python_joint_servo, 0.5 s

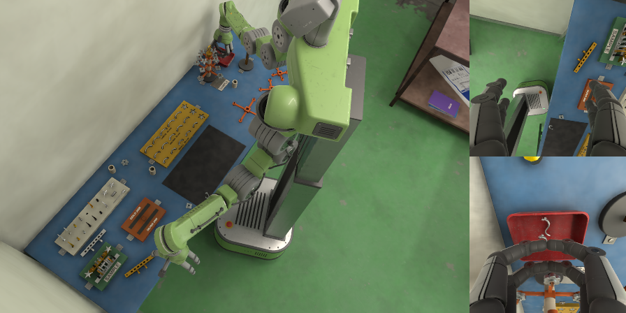R joints 54 20 31 30 155 106 -73, 389 -559 41, 5 19 -98, -96 27 0, 0, tips 18 -8 131, 18 6 131, -18 6 131, -18 -6 130. L joints 57 -20 74 57 123 145 -125, 298 531 212, 0 0 -100, 98 -18 0, 126, tips 18 74 147, 18 -74 147, -18 -74 147, -18 74 147. Torso joints 830. Base. Camera 149 791 1505, 2 -47 -88, -97 -21 9
right.servo_j([0.946, 0.343, 0.540, 0.515, 2.711, 1.845, -1.278])
right.gripper.move(0.000)
right.move_thumb(0.018, -0.008, 0.131)
right.move_index(0.018, 0.006, 0.131)
right.move_middle(-0.018, 0.006, 0.131)
right.move_ring(-0.018, -0.006, 0.130)
left.servo_j([0.998, -0.349, 1.299, 0.993, 2.139, 2.526, -2.178])
left.gripper.move(0.126)
left.move_thumb(0.018, 0.074, 0.147)
left.move_index(0.018, -0.074, 0.147)
left.move_middle(-0.018, -0.074, 0.147)
left.move_ring(-0.018, 0.074, 0.147)
torso.move(0.830)
base.move(0.000, 0.000, 0.000)

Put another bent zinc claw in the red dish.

right.servo_j([0.954, 0.409, 0.433, 0.479, 2.758, 1.741, -1.250])
right.move_thumb(0.018, -0.004, 0.128)
right.move_index(0.018, 0.000, 0.127)
right.move_middle(-0.018, -0.001, 0.127)
right.move_ring(-0.018, 0.000, 0.127)
